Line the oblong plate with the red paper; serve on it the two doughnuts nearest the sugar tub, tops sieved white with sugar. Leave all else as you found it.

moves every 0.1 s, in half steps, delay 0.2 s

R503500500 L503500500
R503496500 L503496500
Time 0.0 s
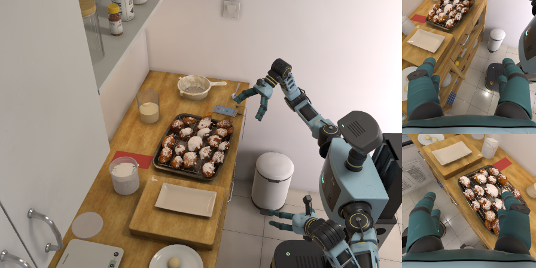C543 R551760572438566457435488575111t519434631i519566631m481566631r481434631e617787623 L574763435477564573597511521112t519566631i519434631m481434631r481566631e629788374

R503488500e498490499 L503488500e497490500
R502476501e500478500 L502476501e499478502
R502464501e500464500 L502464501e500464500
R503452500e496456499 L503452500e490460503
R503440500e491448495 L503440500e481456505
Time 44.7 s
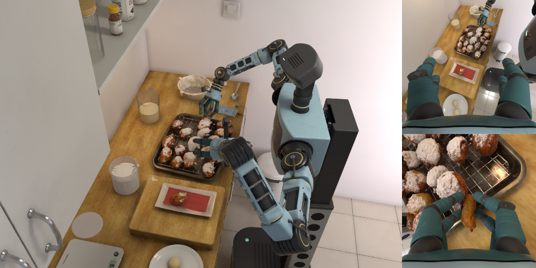C543 R506814627462574445439524575015t518483631i519515630m481518631r481480631e592735649 L511709461482564575598511515112t519566631i519434631m481434631r481566631e562734396

R500456497r500502500
R501444493r500503500
R498428486r500504499
R500420480m500497499
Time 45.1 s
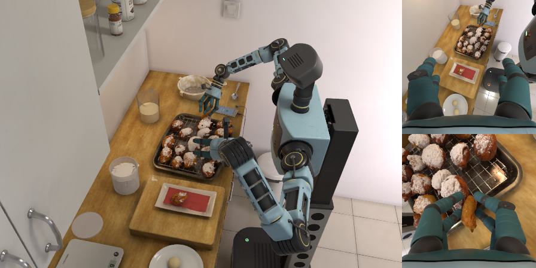C543 R505809627462574445439524575017t518483631i519516631m481519632r481481632e594733649 L511709461482564575598511514112t519566631i519434631m481434631r481566631e562734396

R499418479r500504499
R500424480r500504499
R501442483r500504499e517496498
R501458488m500496499r500504499
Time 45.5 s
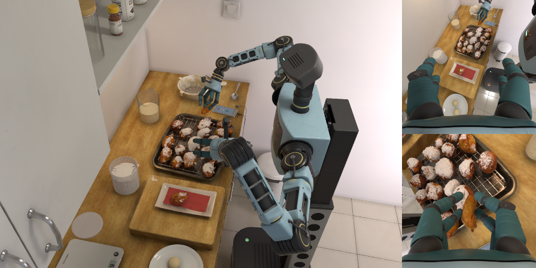C543 R505796624462575445439524575017t518483631i519517631m481519632r481482631e598730648 L511709461482564575598511515112t519566631i519434631m481434631r481566631e562734396

R501478493r500504499
Rm500496498
Rm500496498
Rm500496498r500504499
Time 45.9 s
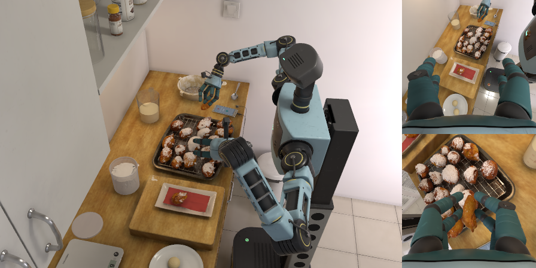C543 R505789622462575445439524575017t518483631i519517631m481518632r481483631e600729648 L511709461482564575598511514112t519566631i519434631m481434631r481566631e562734396

hold
Rm500496499
R502498491
R500498480
R497498455502500501500
R495498425503500502500
R492496393505498504500
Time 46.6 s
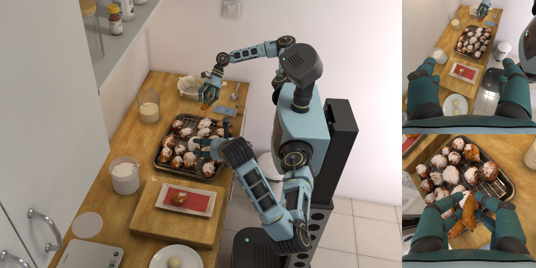C543 R505789621462574445439524575017t518483631i519517631m481517631r481483631e600729648 L511709461482564575598511515112t519566631i519434631m481434631r481566631e562734396

R491496366506498505500
R487494351505498506500
R488494343505498506500
R489494342505498506500
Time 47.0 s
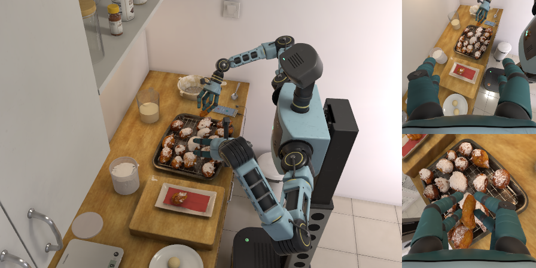C543 R503789606461575447438521576017t518483631i519517631m481517631r481483631e598730648 L511709461482564575598511515112t519566631i519434631m481434631r481566631e562734396

R489494342505498506500m500496500
R487494341505498506500
R486494342505498506500r500503499e373576474
R486494342507498508500r500503498
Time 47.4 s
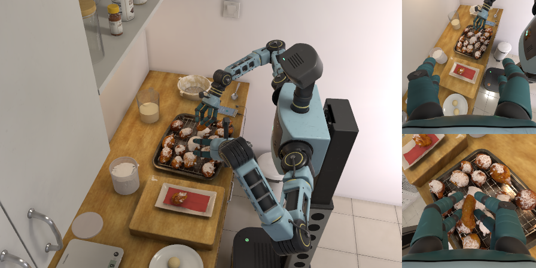C543 R501789579460576449436516575017t518483631i519517631m481517631r481483631e586737649 L511709461482564575598511515112t519566631i519434631m481434631r481566631e562734396

R486494342507498508500r500502498
R486494342507498508500
R486494342
R488496343
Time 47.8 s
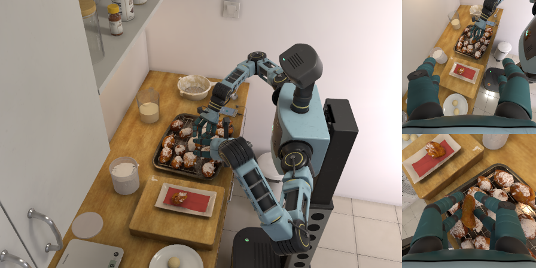C543 R498788553458577451435512575017t518483631i519517631m481517632r481483631e564750643 L511709461482564575598511515112t519566631i519434631m481434631r481566631e562734396

R488496343496498499500m500497499
R489496345492498494500m500498498r500503500
R488498346487498490500
R489506355486498489500
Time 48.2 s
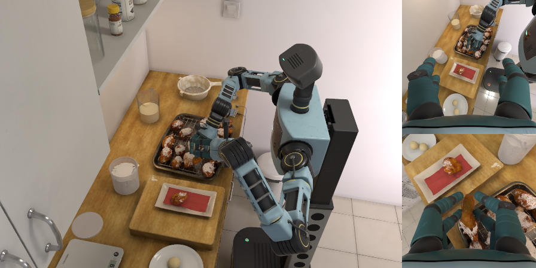C543 R495787526457577452434510575017t518483631i519517631m481516632r481483630e542759625 L511709461482564575598511515112t519566631i519434631m481434631r481566631e562734396

R489520367486498489500
R491538389487498490500
R493556411
R496568436495500496500
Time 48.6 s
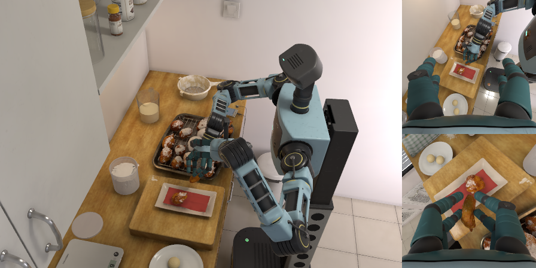C543 R493788501462575446434519573017t518483631i519517631m481517631r481483631e530763604 L511709460482564575598511515112t519566631i519434631m481434631r481566631e562734396

R498570458r500503500
R500562477
R500548490m500498500
R501534498
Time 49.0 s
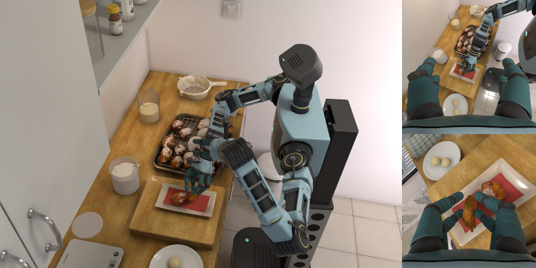C543 R492799487465575443435524572017t518483631i519517631m481517631r481483631e530769592 L511709460482564575598511515112t519566631i519434631m481434631r481566631e562734396

R500522503
Rt500489500i500512500m500509500r500490500
R502506504t500488500m500512500r500487499
Ri500511500m500513499r500486499
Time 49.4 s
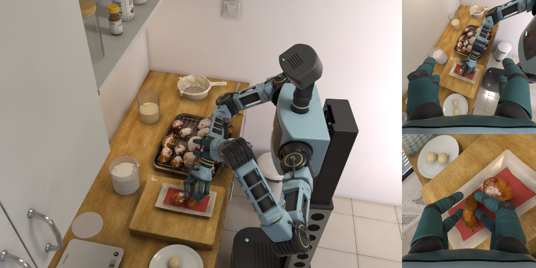C543 R492805486465575443435524572017t518483631i519517631m481518631r481483632e531770591 L511709461482564575598511515112t519566631i519434631m481434631r481566631e562734396

Ri500508499m500507499r500493499
R502500501m500502500r500498500
hold
R503496502i500502500
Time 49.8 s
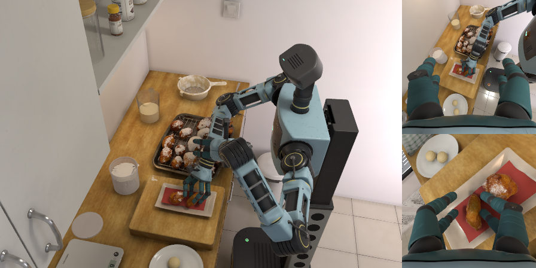C543 R492805486465575443435524572041t518471631i519528631m481530631r481470631e531771591 L511709461482564575598511515112t519566631i519434631m481434631r481566631e562734396

R504492505
R505482509
R509470512i500499500
R512452517i500498500
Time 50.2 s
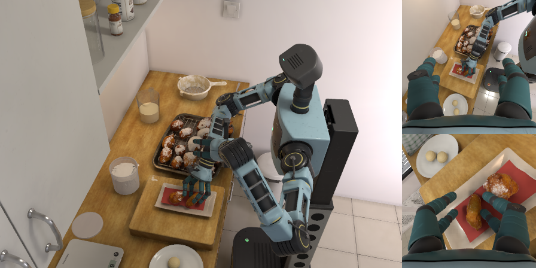C543 R492805486465575443435524572044t518471631i519531631m481530631r481470631e531771591 L511709460482564575598511515112t519566631i519434631m481434631r481566631e562734396

R515436519
R514424521
R514420521
R512428517
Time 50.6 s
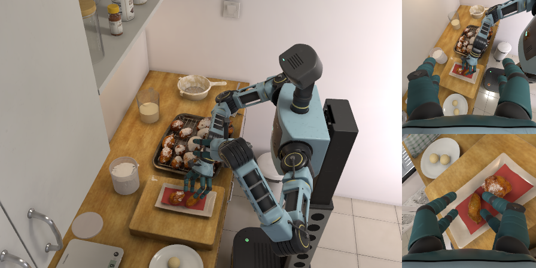C543 R493799488465575443435524572043t518471631i519530631m481530631r481471631e530768594 L511709461482564575598511514112t519566631i519434631m481434631r481566631e562734396

R510444513
R507464508
R504480505
hold
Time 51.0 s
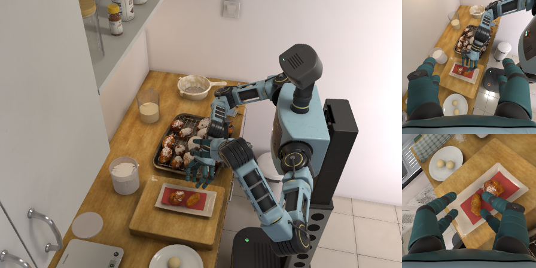C543 R495787491465574443435524572042t518471631i519530631m481529631r481471631e528764596 L511709461482564575598511515112t519566631i519434631m481434631r481566631e562734396

hold
hold
R503500502
Lt500505498i500495498m500495498r500505498
Lt500514493i500486493m500486493r500514493
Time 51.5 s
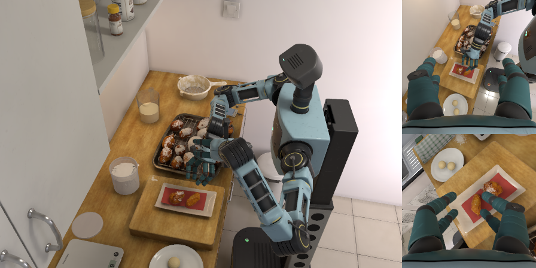C543 R495784492465575443435524572042t518471631i519530631m481529631r481471631e527763596 L511709461482564575598511515112t519566631i519434631m481434631r481566631e562734396

Lt500523486i500477486m500477486r500523486
Lt500523484i500476484m500476484r500524484
Li500483487m500483487r500517487
hold
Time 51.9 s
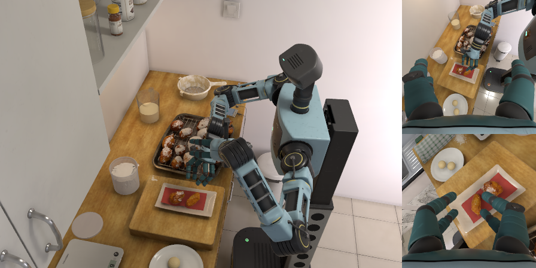C543 R495784492465575443435524572042t518471631i519530631m481529631r481471631e527763596 L511709461482564575598511515112t519584622i519418623m481418623r481582623e562734396

hold
hold
R505498514501502498500t500494499i500505500m500505500r500494500 Lt500494504i500506504m500506504r500494504
R507498531505502496500t500491499i500508500m500509500r500491500 Lt500487508i500513508m500513508r500487508
R510498559511504493500t500492500m500508500r500492500 Lt500488508
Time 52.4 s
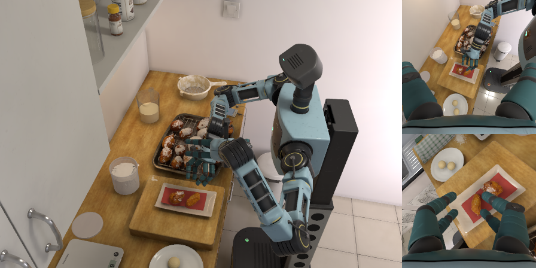C543 R495784492465575443435524572043t518471631i519530631m481530631r481470631e528763596 L511709461482564575598511515112t519594613i519406613m481406613r481594613e562734396

R516498584516506489500 Lt500494503i500510506m500510506r500490506
R521500610521508486500 Lt500496503i500505503m500505503r500495503
R523500630525510484500 L502500504i500504502m500504502r500496502
R526500639529512482500 L498506506500498500500t500487507i500518508m500518508r500482508
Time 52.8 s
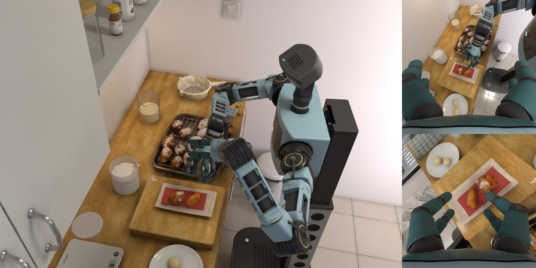C543 R496784499466578447437523574058t518462631i519537631m481537631r481463631e528761601 L511709460482564575598511515112t519582621i519418621m481418621r481582621e562734396

R525500644530512481500 L489514511500496500500t500499501i500501501m500501501r500499501
R526502645529516479500 L477530520503490500500
R526502645527520478500 L465544529504486501500t500505497
R528502643524532478500 L450560537506480499500i500496498m500496498r500504498
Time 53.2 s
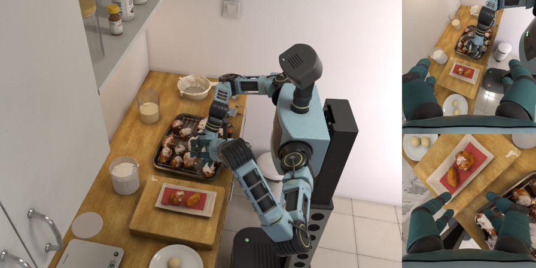C543 R500785522471588462444517581059t518462631i519537631m481538631r481462631e533757614 L510710461481564575598511515112t519574626i519428627m481428627r481572627e563734396

R528500643520544478500 L443568544507478501500
R526500645516558480500 L436576546508476499500i500499499m500499499r500501499
R525502647512568479500 L435578548508474499500
R525502647512574479500 L435580548508474499500
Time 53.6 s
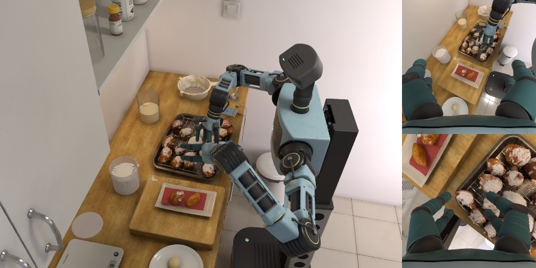C543 R504785546477595478459511591059t518462631i519537631m481538631r481462631e542753628 L502719466474561575596510525112t519579623i519421624m481421624r481579624e568732395

R526502645510576477500 L435580548509474502500
R526502642510576480500 L436580546509474502500
R526502642509578482500 L437580548508474503500
R526502639508582483500 L437580548508476503500
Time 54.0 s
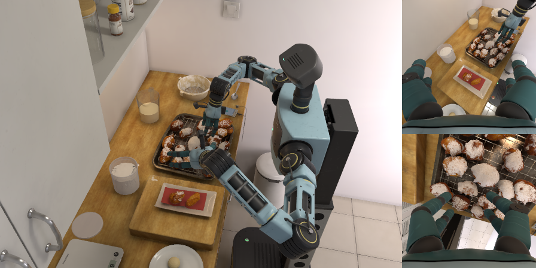C543 R509786573483598493505508600059t518462631i519537631m481538631r481462631e559747641 L489734475463558573591507540112t519579623i519421623m481421623r481579623e565735395

R525500637505586487500 L437582548508476503500
R523500632502588491500 L439582546509476502500
R523502630501592493500 L439584546509476502500
R523500627501594496500 L440584544508476503500
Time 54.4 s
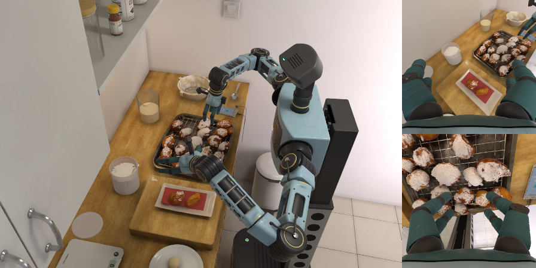C543 R512786593490600501544503590059t518462631i519537631m481538631r481462631e571743646 L479746482454555570586506551112t519579623i519421623m481421623r481579623e559742397

R524502625500594497500 L440584544508476503500
R524500625500594497500 L440584544508474503500
R525502624500594497500 L440584544508474503500
R524500622500594497500 L440586544506476505500
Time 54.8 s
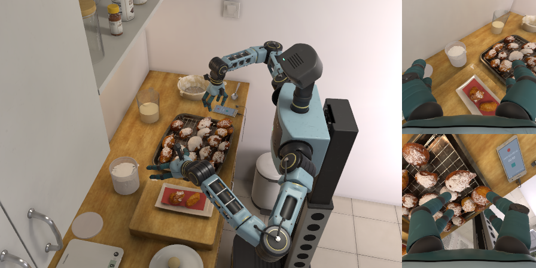C543 R516786615495600505584501554059t518462631i519537631m481538631r481462631e585736649 L468760489445551566578504562112t519579623i519421623m481421623r481579623e552752402

R524500622501594498500 L440586544506476505500
R522500624501592498500 L441588543506476505500
R522502624501592498500 L441588543506476505500
R522502621500592500500 L442588541506476505500
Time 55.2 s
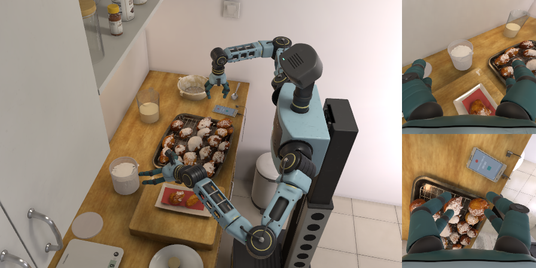C543 R519787636500600505600500502059t518462631i519537631m481538631r481462631e595730649 L457774496435547560569503572112t519579623i519421623m481421623r481579623e545763410

R524500622502594501500 L442586541506476505500
R524500622503594500500 L446580539506478505500
R524500622503594500500 L455572536505482504500
R522500621501594498500 L466554527505486504500
